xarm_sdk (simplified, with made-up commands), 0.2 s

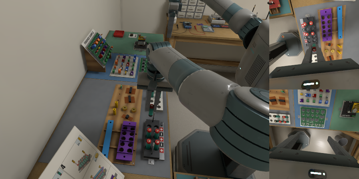R 493 -322 268, 0 0 -100, 0 -100 0, 128. L 536 217 148, 0 -1 -100, 100 7 0, 17. Base. Camera 539 695 669, 11 -74 -67, -98 -17 3
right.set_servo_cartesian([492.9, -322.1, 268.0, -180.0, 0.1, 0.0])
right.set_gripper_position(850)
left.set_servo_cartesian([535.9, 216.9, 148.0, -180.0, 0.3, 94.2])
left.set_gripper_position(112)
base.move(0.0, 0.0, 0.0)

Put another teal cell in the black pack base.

right.set_servo_cartesian([493.2, -322.8, 267.6, -180.0, 0.2, 0.0])
left.set_servo_cartesian([536.0, 220.1, 107.1, -180.1, 0.2, 94.1])
left.set_gripper_position(52)
base.move(0.2, 0.0, 0.0)
